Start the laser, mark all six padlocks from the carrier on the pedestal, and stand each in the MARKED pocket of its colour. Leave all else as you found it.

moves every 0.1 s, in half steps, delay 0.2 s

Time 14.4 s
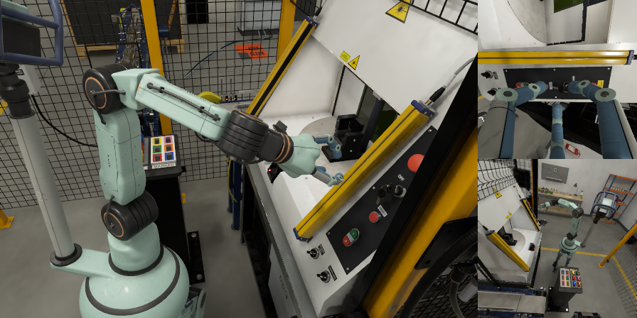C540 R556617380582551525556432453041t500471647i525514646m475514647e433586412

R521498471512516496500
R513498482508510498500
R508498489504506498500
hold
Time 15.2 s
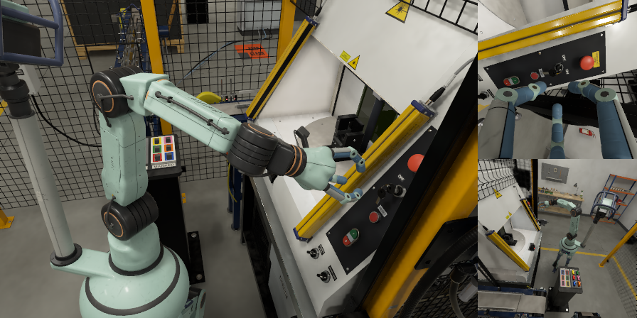C540 R562616371587546517546437437041t500471647i525514646m475514647e437587410

R549518511
R558522515
R559522514
R557524513
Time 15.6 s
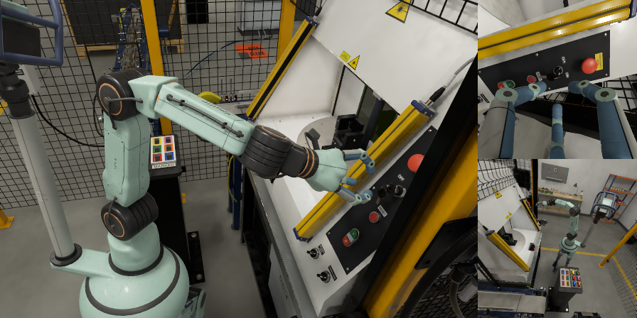C540 R572619373587546517546437437041t500471647i525514646m475514647e443587407

R549522511
R543522509
R536520508
R528516506
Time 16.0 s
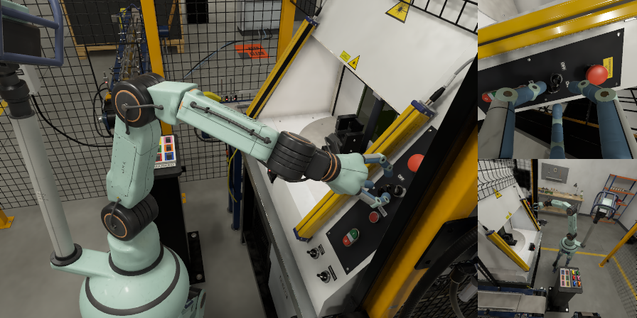C540 R583624376587546517546437437041t500471647i525514646m475514647e452589404

R517508502
hold
hold
hold
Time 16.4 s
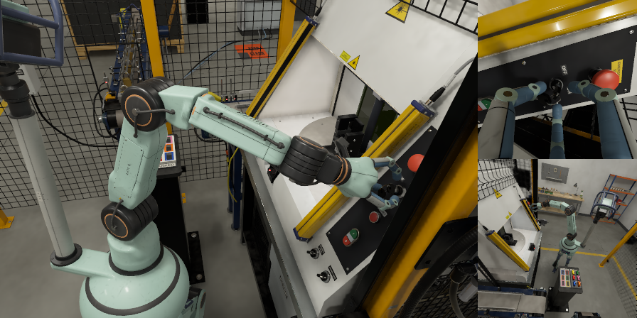C540 R587626376587546517546437437041t500471647i525514646m475514647e455590403

hold
Rt500505500i496498500m505497500
hold
Rt500505500i496498500m505497500
Rt500505500i496498500m506497499
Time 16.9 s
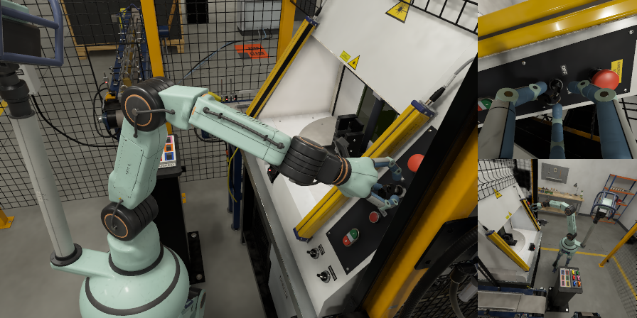C540 R587626376587546517546437437035t500475647i522513646m478512647e455590403

Rt500505500i496498500m505497500
Rt500505500i496498500m505497500
Rt500505500i496498500m505498500
Rt500505500i496498500m505497500
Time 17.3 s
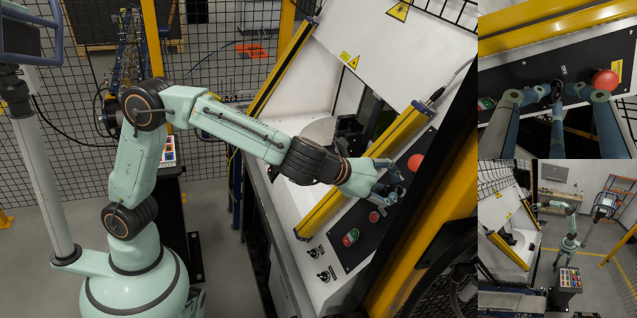C540 R587626376587546517546437437023t500481647i518510646m484509647e455590403

Rt500505500i496498500m505497500
Rt500505500i496497500m505497500
Rt500505500i496497500m500499499
Rt500506500i496497500
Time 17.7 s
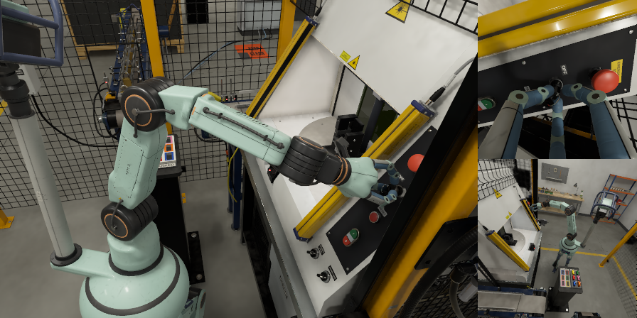C540 R587626376587546517546437437013t500486647i514508647m488507648e455590403

Rt500501500i495497500
Rt500512493i485491491m518489490
Rt500524483i472483476m532481475
Rt500533475i465478463m538477463
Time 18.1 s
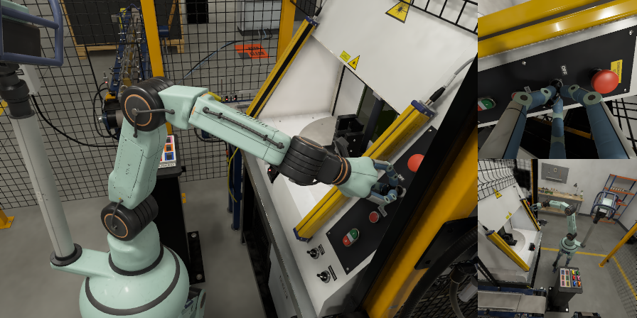C540 R587626376587546517546437437007t500489647i509507647m490507646e455590403

Rt500530477i471480470m529479471
Rt500524483i476484478m525482477
R498498501503502501500t500525483i474483476m526481476
R498498501521512505500t500528480i471481471m529480471
R497498499542522507500t500527481i472481473m529480472
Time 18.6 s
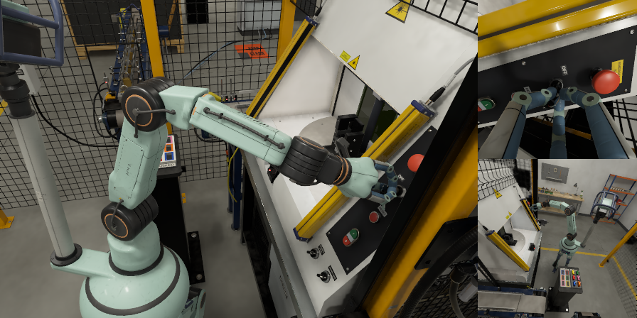C540 R588627376587546517546438436001t500491646i506506644m496506644e455590403

R497498499565534511500t500524483i475483476m526481476
R498498501581544516500t500524484i475484478m524482478
R498498501591548518500t500522486i477486480m522482480
R498496501593550517500t500524484i475485478m524481478
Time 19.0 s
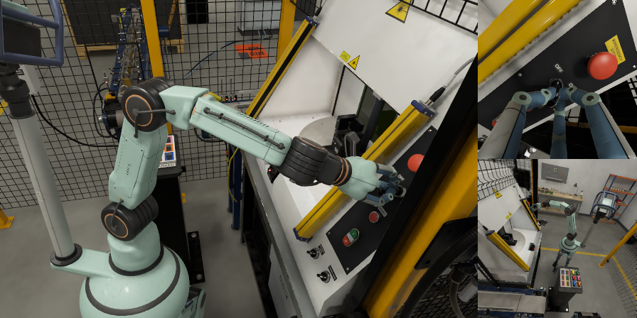C540 R588627376587546517530478407001t500491646i507505645m497507644e455590403

R498496501593550517500t500527481i472483473m527479473
R499496503590548516500t500529479i469481469m530478468
R498496501580542514500t500530477i468480466m531477465
R498496501567536512500i468480467
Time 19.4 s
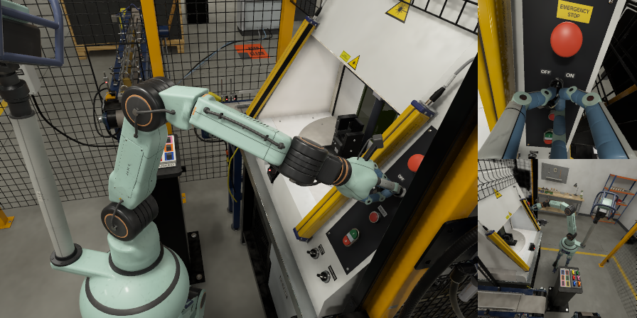C540 R587627376587546517492547412001t500491646i506505644m497507644e455590403

R498494501540522506500m531477467
Rt500529478
Rm531477466
R498494501500500500500
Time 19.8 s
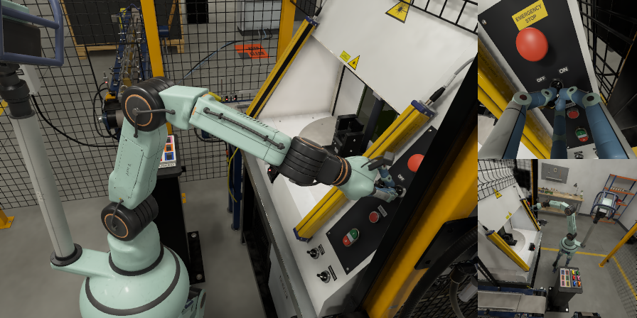C540 R587627376587546517475571434001t500492645i506506645m497507644e455590403

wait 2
Rt500523485i474483477m525481477
Rt500508496i490494494m510493494
Rt500499500i501500500m499500500
Rt500497500i502501500m498501500
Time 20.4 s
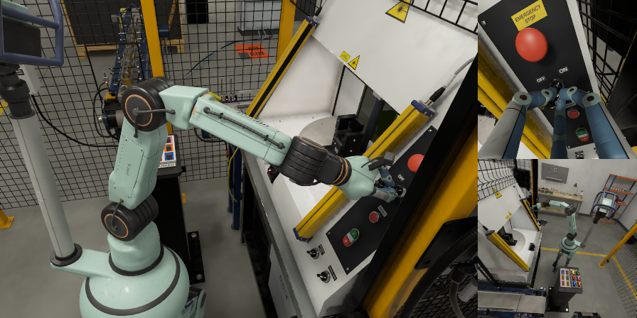C540 R587627376587546517475571434001t500492645i507506645m497508644e455590403

Rt500494500i504501499m497501499
R501502502t500486501i512504500m487503500
Ri515504500m484504500
Ri512503501m482502501
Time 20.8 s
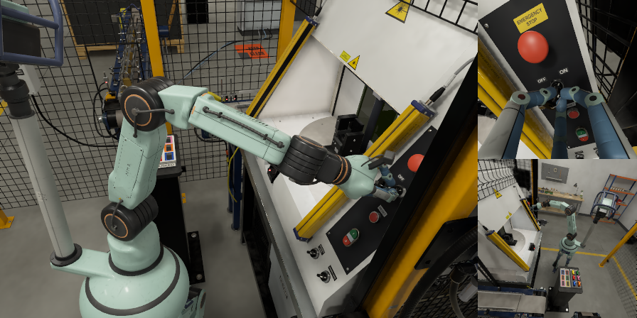C540 R587626376587546517475571434011t500487645i510509645m494512645e455590403

Ri504501501m487500501
Rt500499500m497498501
Rm502498501
Rm504499500
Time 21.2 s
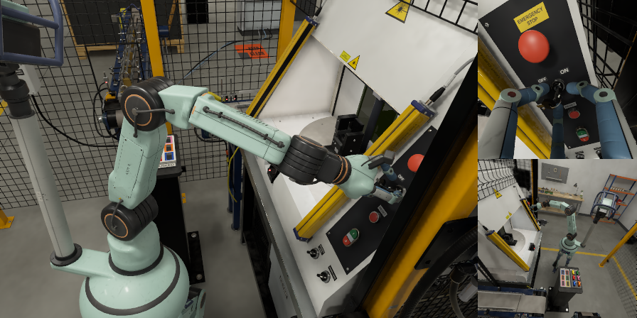C540 R587626377587546517475571434036t500477646i522512646m475514646e455590403

Rm503499500
R497498499
R493496499
R487494498
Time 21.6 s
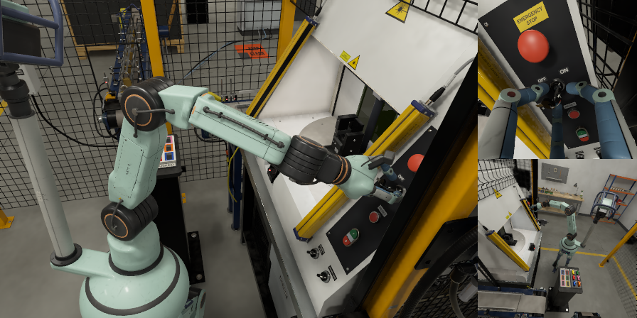C540 R587626376587546517475571434033t500476646i521512646m478513646e455590403

R480490497
R472486494
R467482493
R469482494
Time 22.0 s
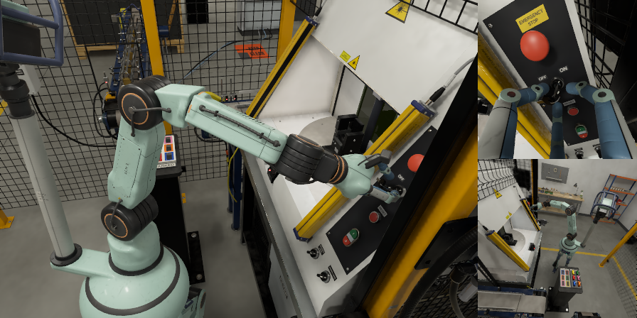C540 R584625376587546517475571434033t500476646i521512646m479512646e451589404

R473484496
R482490496
R489494497
hold
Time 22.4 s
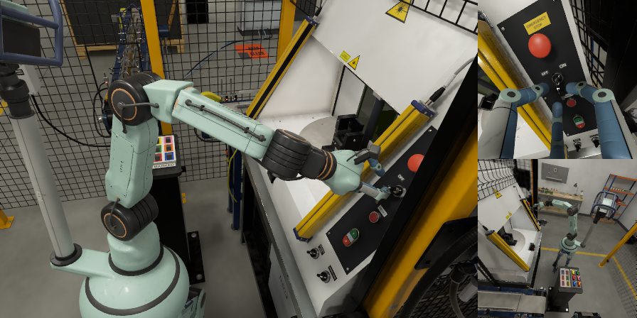C540 R577621375587546517475571434033t500476646i521512646m479512646e447588406

hold
hold
R492520497501500497500t500504500i496498500m504498500
R482542496503500492500
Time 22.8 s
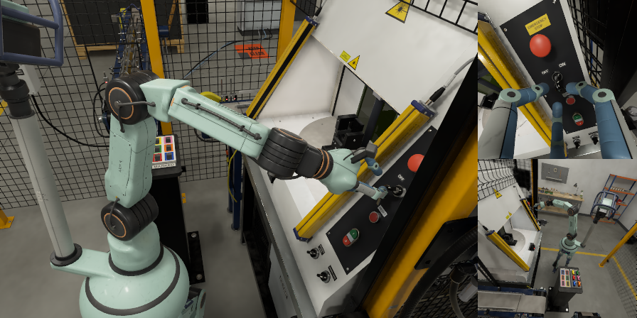C540 R576621374587546517475571434033t500476646i521512646m479512646e446588406

R476560492502500487500t500504500i496498500m504498500
R469572489501500486500t500504500i496498500m504498500
R467580488503500485500t500504500i496498500m504498500
R467584488502500483500t500504500i496498500m504498500
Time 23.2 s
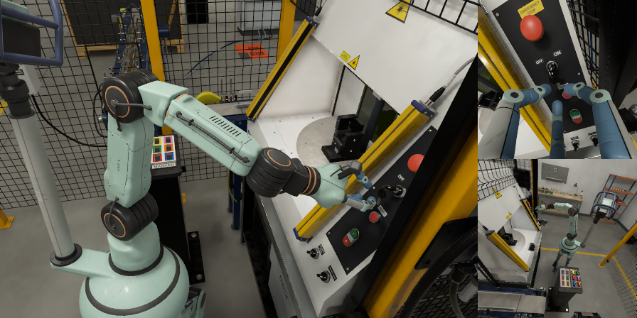C540 R572633373591538518482574435023t500481646i517510646m483510646e444587407

R469584489502500483500t500504500i496498500m504497500
R475582491503500485500t500504500i496497500m504497500
R494572494502500487500t500504500i496497500m504497500
R513560500501500493500t500504500i496497500m504498500
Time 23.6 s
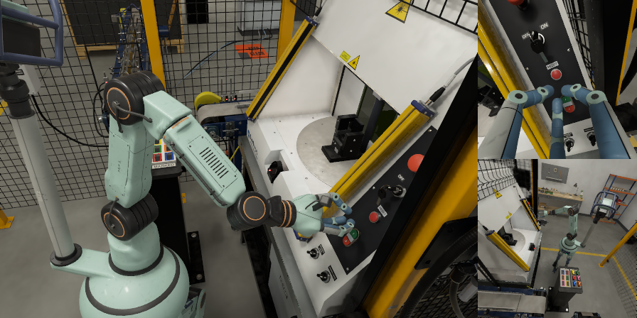C540 R565651371595526519491577437012t500486646i513508647m488507647e448588404

R528542506501500497500t500504500i496498500m504498500
R533528507t500504500i496498500m505498500
R529516507t500504500i495498500m505497500
R521512505t500504500i495497500m504497500
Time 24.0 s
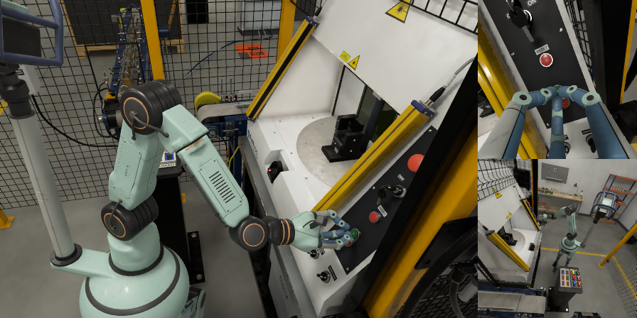C540 R570661371596522519494578438002t500491646i508505647m492505647e457591399

R515508503t500504498i494496497m506496497
R512506501t500505498i494496496m507496496
R507504501t500505498i494496496
R500500500
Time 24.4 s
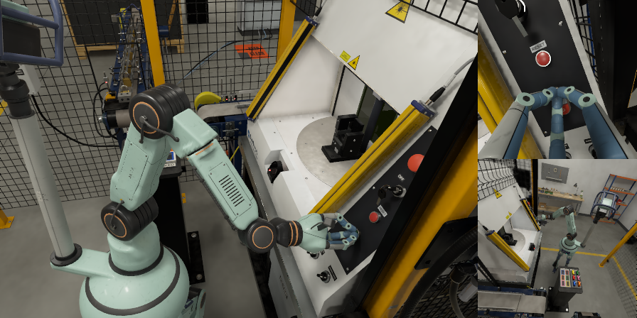C540 R574663372596522519494578438000t500492647i507503647m494503647e460592398

R492494497i494497497
R482490496
R468482494
R460480494
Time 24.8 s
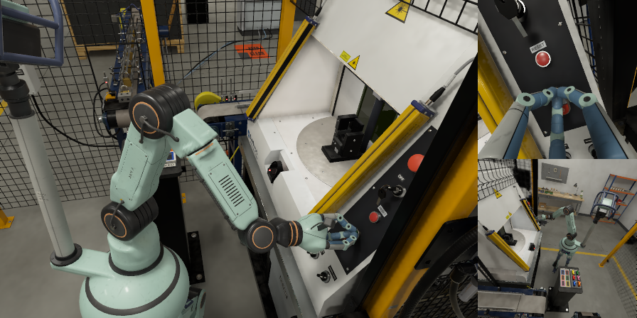C540 R571661371596522519494578438000t500493647i507504647m494504647e459591399

R473486496
Rm506497497
hold
hold
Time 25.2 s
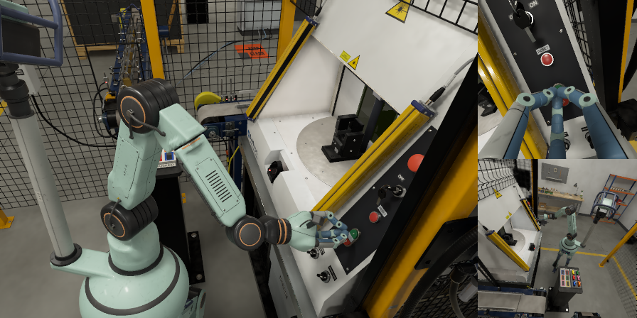C540 R566659371596522519494578438000t500493647i507504647m494504647e454590400

R496496505500498500500t500504498i495497497
R490494512500496500500t500497499i501500498m499501498
R481492524498492501500t500484500i513507500m487508500
R472490537499486503500t500480499i520511499m480512499
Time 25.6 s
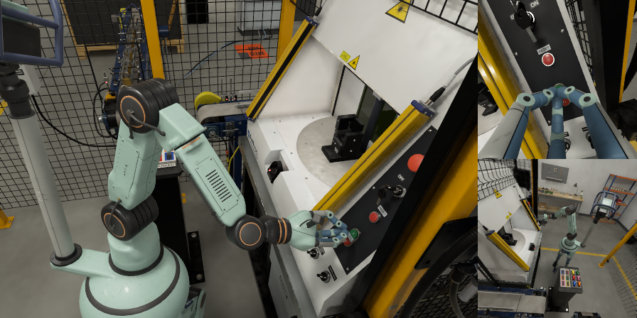C540 R566658372595522520495578438000t500492647i507504647m494504647e453589401

R459482551500482504500t500480500i519511500m481511500
R449478563499478507500i512507500
R443478573499474507500i505503500
R442478578499472507500
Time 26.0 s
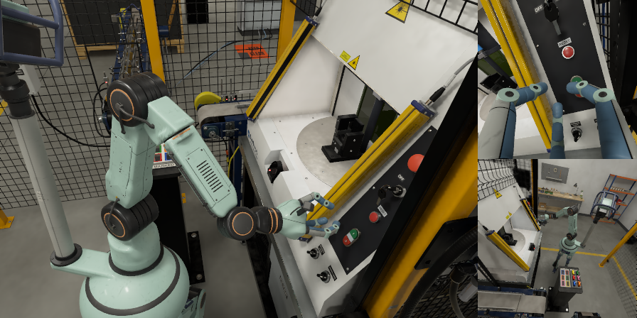C540 R557655383591525532500577437044t500470647i526515646m475515646e444587406

R442478583500470509500m499500500
R441478585500470509500
R443484584500470509500
R446486585500468509500
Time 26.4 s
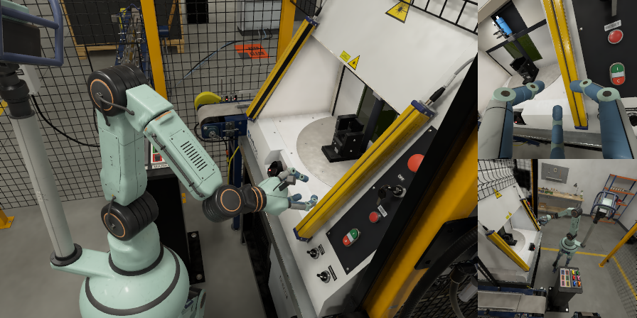C540 R543650401581531550509577437047t500468647i527515646m473516647e432587414

R448488586500468509500
R448492591498468510500
R452496593498468510500
R456502593498468510500
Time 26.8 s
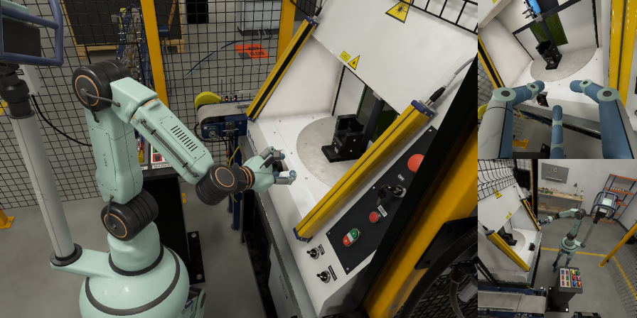C540 R531648421566536566518578440047t500468647i527515646m472516647e422587419

R460508596498468510500
R463512597497468511500
R465518597495466512500
R468522598495466512500
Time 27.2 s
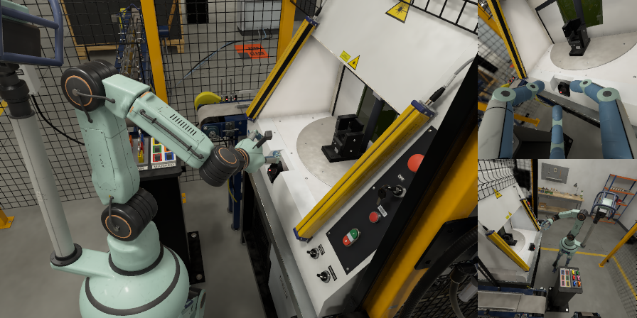C540 R521650442546542578525578443047t500468647i527515646m472516647e417587418

R470526597495466512500
R467530596494466510500
R467532596492466511500
R466534595490466512500
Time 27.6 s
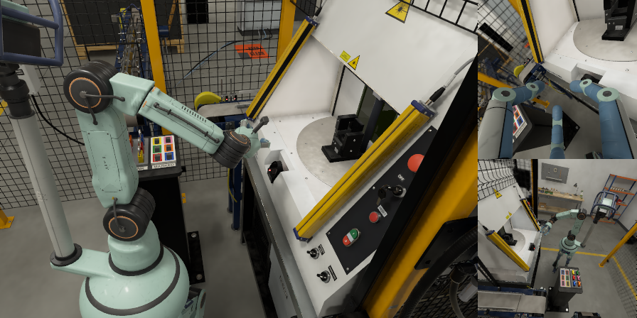C540 R513655464522549584533578446047t500468647i527515646m472516647e422587415

R468536589490468512500
R467540588489468510500
R467542583489466510500
R466542581487466509500
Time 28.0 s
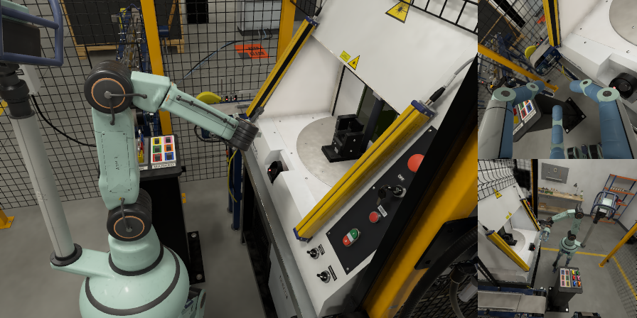C540 R505664483497557582539576449047t500468647i527515646m472516647e432587416

R465544579486468507500
R465544575486468507500
R465544571483468507500
R467546565482470505500
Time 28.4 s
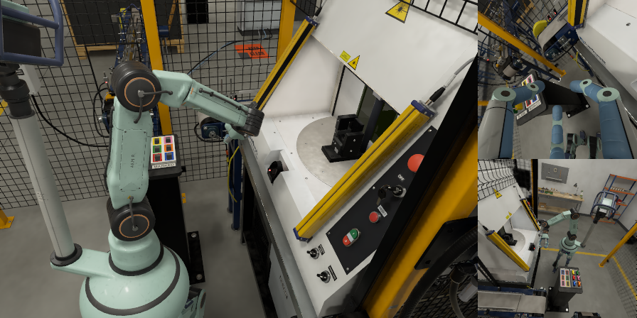C540 R496673500473565571547573451047t500468647i527515646m472516647e445590424

R465546562484470504500
R463544558483468502500
R461542555482470500500
R456540550481472499500
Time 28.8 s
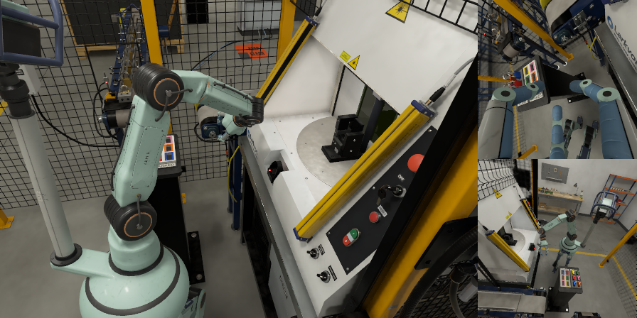C540 R488684513456573553557568454047t500468647i527515646m472516647e454597435

R450536547480470497500
R447532541482470496500
R441528538481472494500
R437524535480472492500
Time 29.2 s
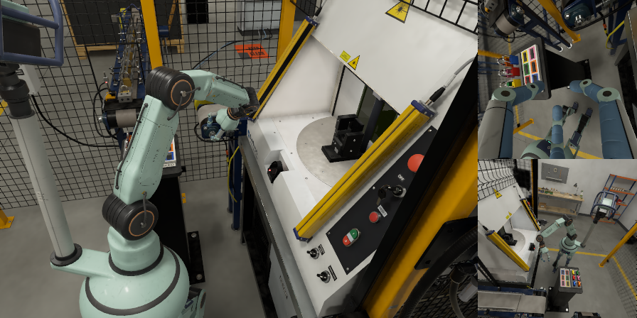C540 R477692523448580530569560459047t500468647i527515646m472516647e457604446

R433520531481472490500
R427518529482472487500
R425512526483474484500
R423510525484474483500
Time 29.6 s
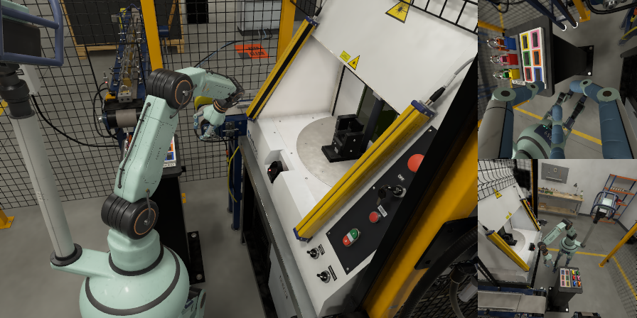C540 R462697529451587507581548466047t500468647i527515646m472516647e453609456

R422506523487474480500
R422504523489476479500
R417500523488476477500
R415498522491476475500
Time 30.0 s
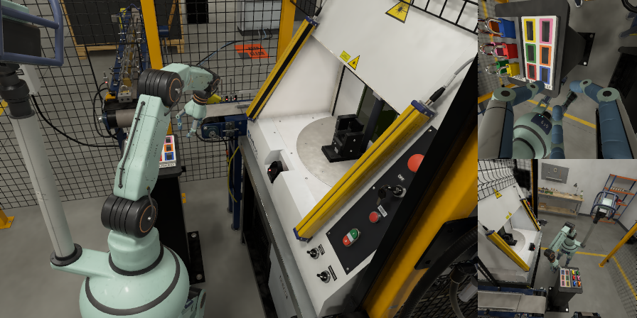C540 R446699534466593489593532479047t500468647i527515646m472516647e444612463

R414494521495478473500
R413488519497478472500
R411484520501480472500
R408482519503480471500
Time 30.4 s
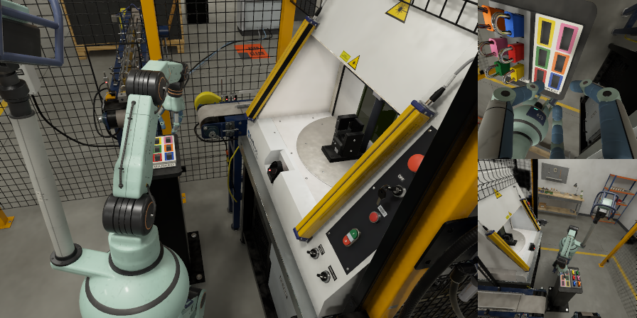C540 R427697539489597480599511495047t500468647i527515646m472516647e431614468

R406478518506482472500
R403474517510484472500
R403468513513484473500
R401468509515484472500
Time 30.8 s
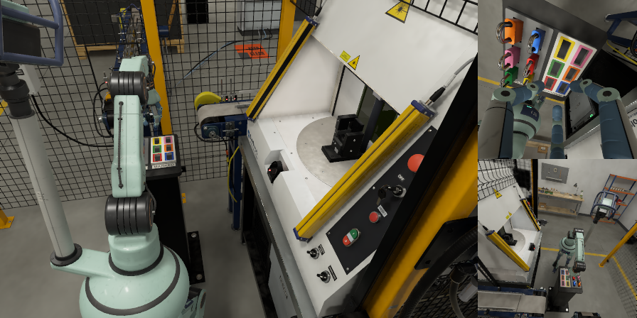C540 R407692543513598484599488509047t500468647i527515646m472516647e417616469

R403476508516486475500
R407484508517488477500
R421500505517490480500
R434518503514492484500
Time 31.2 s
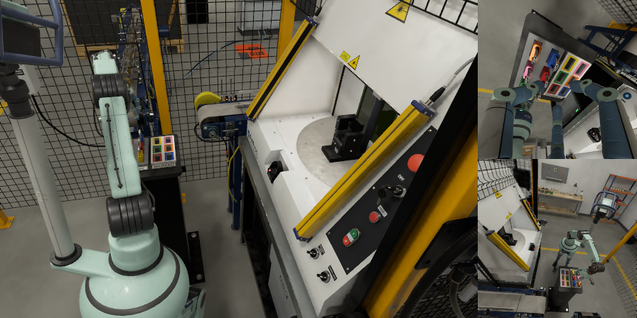C540 R387686545533595498593468516047t500468647i527515646m472516647e402619468

R454530504510494488500
R471534502506496494500
R488528499504498498500
R497518499
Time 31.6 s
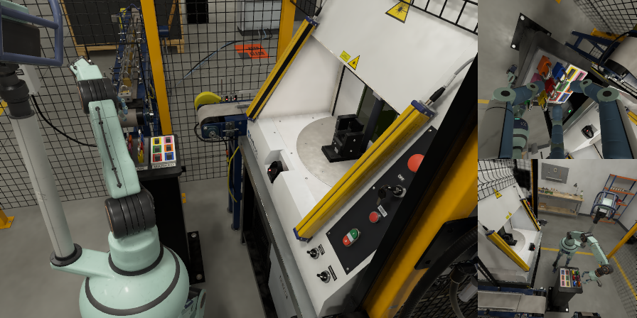C540 R376692546541591507589458517047t500468647i527515646m472516647e394622468

R500508500
hold
hold
R500500500
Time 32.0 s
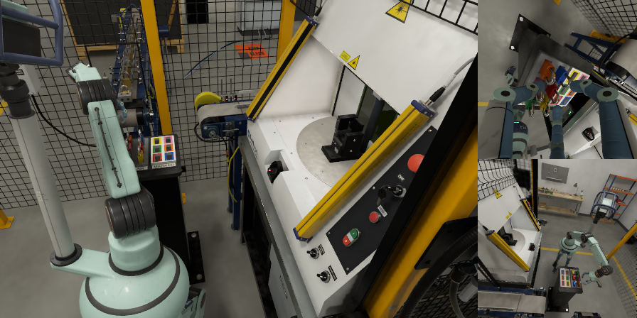C540 R375694546541591508589458517047t500468647i527515646m472516647e394623468

R500504500t500506500i495498500m505497500
R507522496t500512500i490494500m510494500
R512542493500498500500t500512500i490494500m510494500
R518548495t500513500i490494500m511494500
R520546499t500511500i490494500m511494500
